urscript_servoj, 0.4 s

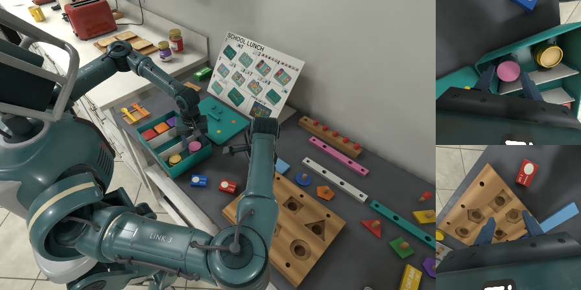R joints 111 58 -109 101 -79 87 -114, 461 -296 130, 0 1 -100, 42 91 1, 58. L joints 99 14 -105 94 99 -77 136, 432 1 61, 0 0 -100, -84 54 1, 57. Torso joints 374. Base. Camera 139 -553 730, 40 54 -74, 79 -62 -3
servoj([1.9373, 1.0049, -1.8959, 1.7598, -1.3775, 1.5178, -1.9936]) # right
rq_move(121) # right
servoj([1.7318, 0.2357, -1.8248, 1.6341, 1.7207, -1.3523, 2.3668]) # left
rq_move(123) # left
set_torso([0.374])
set_base([0.000, 0.000, 0.0000])

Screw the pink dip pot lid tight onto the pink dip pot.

servoj([1.7328, 0.2238, -1.8654, 1.6296, 1.7220, -1.3137, 2.8125]) # left
set_base([0.000, 0.000, 0.0001])
